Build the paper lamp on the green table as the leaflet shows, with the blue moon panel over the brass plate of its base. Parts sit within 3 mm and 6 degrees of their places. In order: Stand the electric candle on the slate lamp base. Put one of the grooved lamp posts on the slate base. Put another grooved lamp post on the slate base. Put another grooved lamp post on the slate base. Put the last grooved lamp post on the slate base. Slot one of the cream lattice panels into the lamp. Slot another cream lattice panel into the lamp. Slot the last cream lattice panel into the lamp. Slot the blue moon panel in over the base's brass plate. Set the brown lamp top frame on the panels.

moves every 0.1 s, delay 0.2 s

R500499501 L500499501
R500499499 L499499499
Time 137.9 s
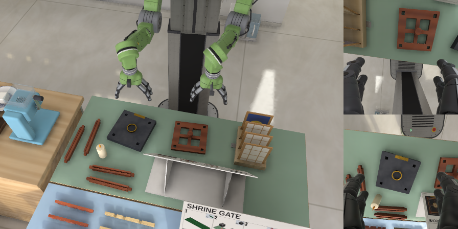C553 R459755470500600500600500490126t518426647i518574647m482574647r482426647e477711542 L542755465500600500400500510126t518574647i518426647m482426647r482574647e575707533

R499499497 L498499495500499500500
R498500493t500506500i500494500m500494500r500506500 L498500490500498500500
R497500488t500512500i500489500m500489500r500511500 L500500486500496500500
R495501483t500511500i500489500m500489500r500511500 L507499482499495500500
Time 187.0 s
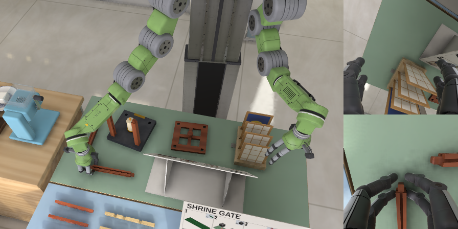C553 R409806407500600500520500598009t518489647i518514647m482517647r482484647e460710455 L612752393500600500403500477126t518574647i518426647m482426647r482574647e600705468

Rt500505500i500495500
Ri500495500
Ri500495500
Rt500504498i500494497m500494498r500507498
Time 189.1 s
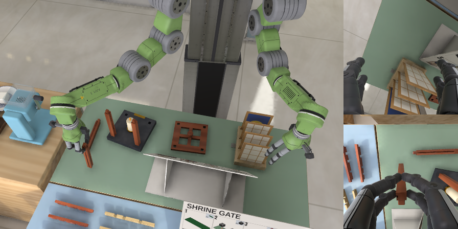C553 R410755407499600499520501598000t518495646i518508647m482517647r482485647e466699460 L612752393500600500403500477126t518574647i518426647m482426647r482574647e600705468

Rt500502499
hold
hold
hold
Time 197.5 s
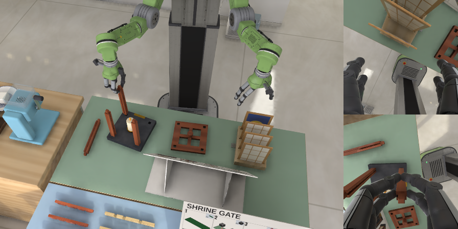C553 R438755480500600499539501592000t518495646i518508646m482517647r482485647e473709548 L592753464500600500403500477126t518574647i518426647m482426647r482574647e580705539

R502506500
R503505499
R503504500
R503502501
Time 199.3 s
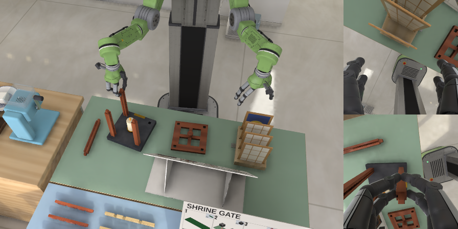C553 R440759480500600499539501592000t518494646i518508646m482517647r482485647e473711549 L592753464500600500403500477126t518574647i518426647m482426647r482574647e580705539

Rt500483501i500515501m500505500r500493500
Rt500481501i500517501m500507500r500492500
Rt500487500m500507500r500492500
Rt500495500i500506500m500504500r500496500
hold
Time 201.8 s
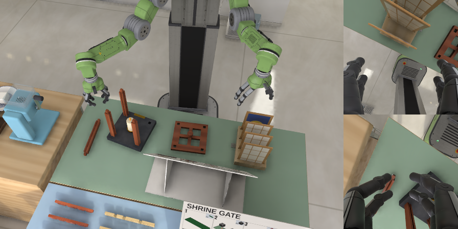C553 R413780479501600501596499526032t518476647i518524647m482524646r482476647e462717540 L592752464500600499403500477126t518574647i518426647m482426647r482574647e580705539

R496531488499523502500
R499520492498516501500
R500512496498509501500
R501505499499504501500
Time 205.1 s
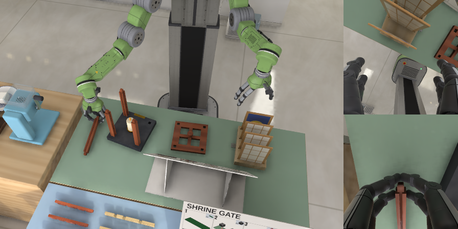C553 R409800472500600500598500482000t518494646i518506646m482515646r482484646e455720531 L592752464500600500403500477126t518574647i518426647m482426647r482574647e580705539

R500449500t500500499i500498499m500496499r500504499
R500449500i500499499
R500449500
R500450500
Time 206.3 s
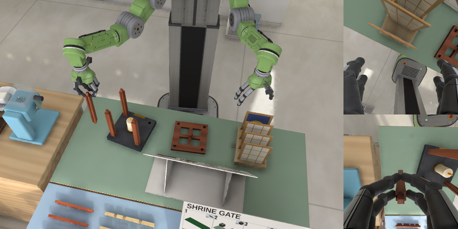C553 R409753471501600500598499482000t518494646i518507646m482516647r482484646e456707531 L592752464500600500403500477126t518574647i518426647m482426647r482574647e580705539

hold
hold
hold
hold
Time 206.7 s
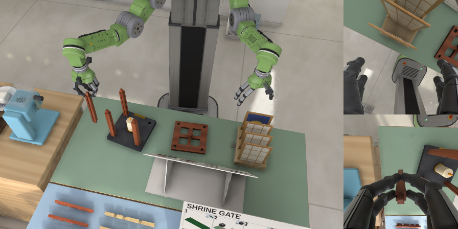C553 R409753472501600500598499482000t518494646i518507646m482516647r482484646e455707531 L592752464500600500403500477126t518574647i518426647m482426647r482574647e580705539

hold
hold
hold
R501497501
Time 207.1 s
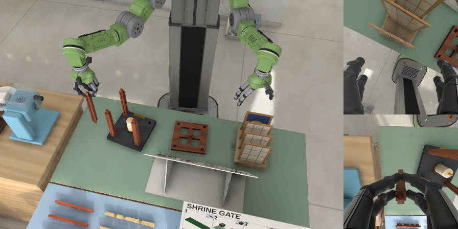C553 R409753472501600500598499482000t518494646i518507646m482516647r482484646e455707531 L592752464500600500403500477126t518574647i518426647m482426647r482574647e580705539

R501494501
R502490501
R503486501
R509482501500501500500
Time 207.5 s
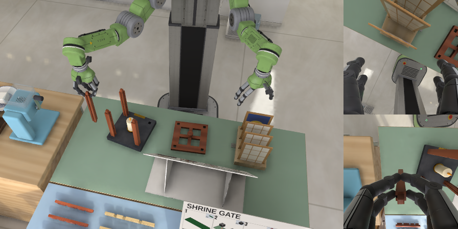C553 R409751472501600500598499482000t518494646i518507646m482516647r482484646e455706531 L592752464500600500403500477126t518574647i518426647m482426647r482574647e580705539

R516480501
R524478501500502500500
R532477501500503500500
R542478501500503500500
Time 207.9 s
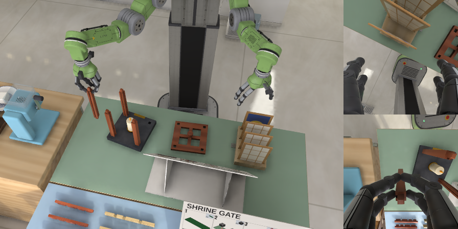C553 R416742472500600500598500480000t518494646i518507646m482516647r482484646e459703532 L592752464500600500403500477126t518574647i518426647m482426647r482574647e580705539

R549481502501503500500
R555485502501504500500
R560489501500505499500
R561495501500505499500
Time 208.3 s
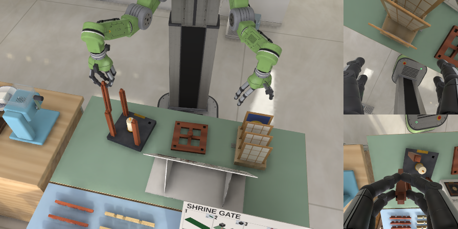C553 R433735472499600500597501476000t518494646i518507646m482516647r482484646e465700536 L592752464500600500403500477126t518574647i518426647m482426647r482574647e580705539

R559501501501505499500
R554508501501505499500
R547514501500505499500
R539521502500505499500e508515506
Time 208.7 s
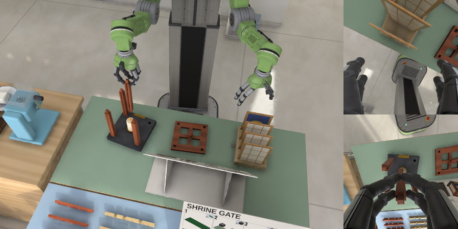C553 R459733472499600500595501469000t518494646i518507646m482516647r482484646e474699542 L592753464500600500403500477126t518574647i518426647m482426647r482574647e580705539

R531526502500504499500e506513508
R522528501500503499500e504513506 Le500501499
R515525501500503499500e503511505 Le500499499
R508522501
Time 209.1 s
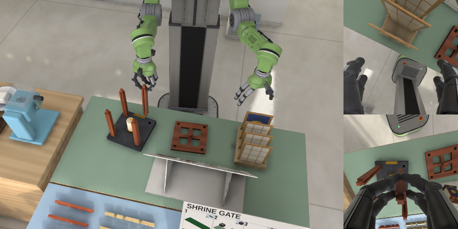C553 R476745472499600500593501462000t518494646i518507646m482516647r482484646e479706546 L592753464500600500403500477126t518574647i518426647m482426647r482574647e580706539

R503518501499501500500
R500512501
R499508502
hold
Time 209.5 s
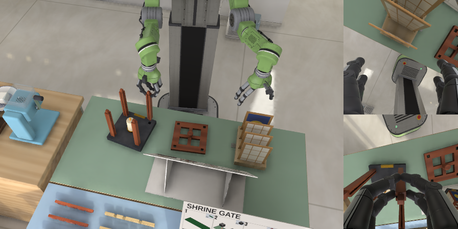C553 R478753472499600500592501460000t518494646i518507646m482516647r482484646e479709547 L592753464500600500403500477126t518574647i518426647m482426647r482574647e580705539

R500500501
hold
hold
hold
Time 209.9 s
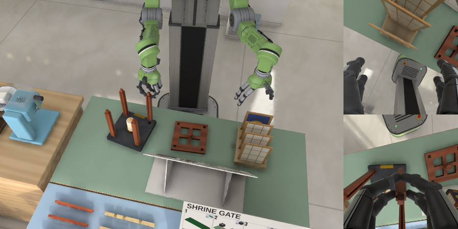C553 R478754472499600500592501460000t518494646i518507646m482516647r482484646e479711547 L592753464500600500403500477126t518574647i518426647m482426647r482574647e580705539

R499500500
R499500499
R499501498
R499501498
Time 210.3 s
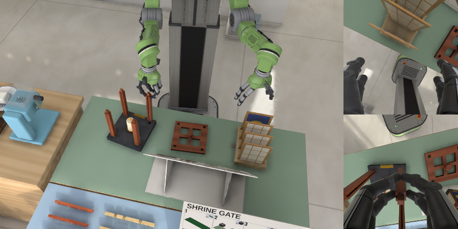C553 R478754472499600500592501460000t518494646i518507646m482516647r482484646e479711547 L592753464500600500403500477126t518574647i518426647m482426647r482574647e580705539

R499501498
R499501499
R499501499
R499504499
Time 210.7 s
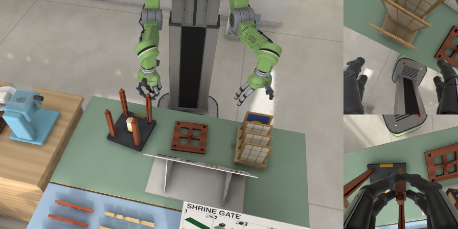C553 R477755471499600500592501460000t518494646i518507646m482516647r482484646e479711546 L592753464500600500403500477126t518574647i518426647m482426647r482574647e580705539

R499507500
R499508501
R499507500
R500506499
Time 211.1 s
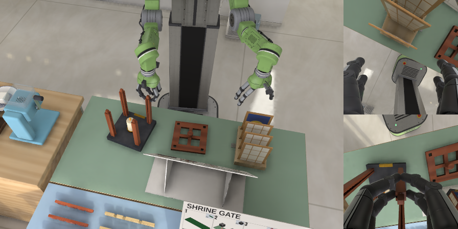C553 R477758470499600500592501460000t518494646i518507646m482516647r482484646e479713545 L592753464500600500403500477126t518574647i518426647m482426647r482574647e580705539

R500503499
hold
R499500501
hold
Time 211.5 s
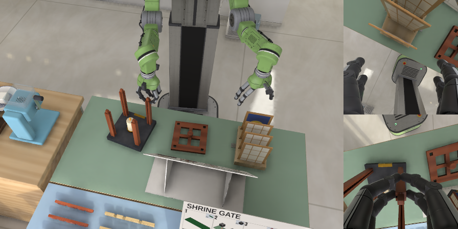C553 R476760469499600500592501460000t518494646i518507646m482516647r482484646e479713545 L592753464500600500403500477126t518574647i518426647m482426647r482574647e580705539

hold
Rt500501499
Rt500497500i500502500m500499499r500502499
Rt500489501i500510501m500504500r500496500
Rt500484500i500516500m500507500r500493500
Rt500486500i500515500m500507500r500492500
Ri500510500r500495500
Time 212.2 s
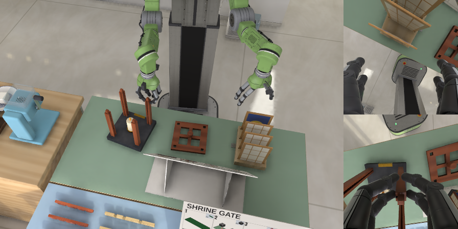C553 R476760469499600500592501460014t518484647i518514646m482519646r482481646e479714545 L592753464500600500403500477126t518574647i518426647m482426647r482574647e580705539

hold
hold
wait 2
R500495501500498500500 L501499496
R500489501500496500500t500503500i500498500m500498500r500502500 L501499492
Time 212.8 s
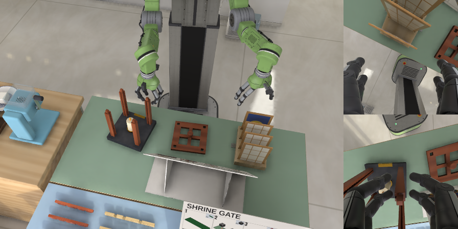C553 R476760469499600500592501460032t518476646i518524646m482524646r482476646e479714545 L592753464500600500403500477126t518574647i518426647m482426647r482574647e580705539

R500479501500490500500t500505500i500496500m500495500r500505500 L502499492
R501471501500483499500 L502500494
R504466500500476499500t500505500i500496500m500495500r500505500
R509467499501470500500i500496500m500495500r500504500 L501499504
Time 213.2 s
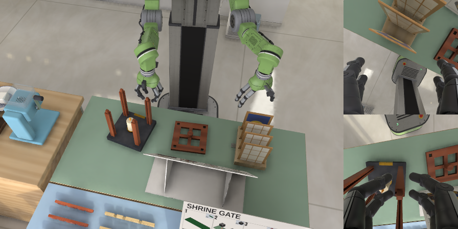C553 R477753469499600500596500471026t518480646i518522646m482521646r482479646e479709544 L593752461500600500403500477126t518574647i518426647m482426647r482574647e580705535

R517476498501466500500t501500500i500499500m500499500r500501500 L500499509
R524487496500464500500t500503499i500495499m500495499r500505499 L499499511
R531500494500463500500t500501500i500499500m500499500r500501500 L499499508
R536509492500463500500t500502499i500497499m500497499r500503499 L500500503
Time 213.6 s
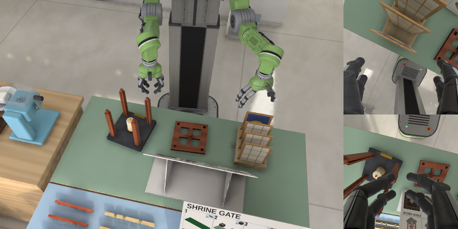C553 R482741468500600500598500517020t518483646i518518646m482517646r482483646e480700542 L593752462500600499403500477126t518574647i518426647m482426647r482574647e580705538

R539513491500463499500t500505499i500493498m500493498r500507498
R540515491500464499500t500499501i500500501m500501501r500500501
R539515492499465499500i500501501m500502501r500498501
R537513493499466499500t500497501
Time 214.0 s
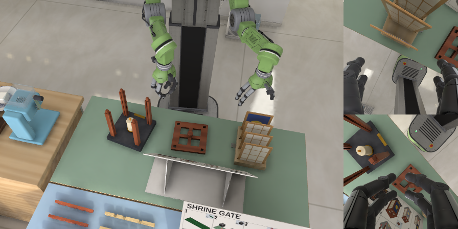C553 R496745465499600501578500562014t518486646i518515645m482514646r482486646e483700539 L593752463500600499403500477126t518574647i518426647m482426647r482574647e580705538

R532511495499470499500
R525509496499476499500
R517506497499484499500
R510504498499491499500
